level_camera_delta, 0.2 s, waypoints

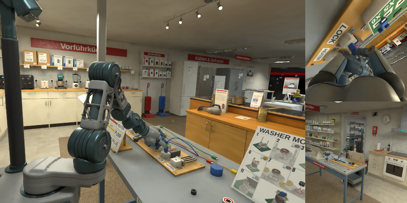R 86 383 922, 69 62 39, 53 -79 31, 0, tips 0 21 129, 10 0 157, 0 -19 96, -10 0 158. Base. Camera 467, 1 15 99, 100 -5 0

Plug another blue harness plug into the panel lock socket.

R500509500t500507492i496500498m500495502r502500498 B500500500
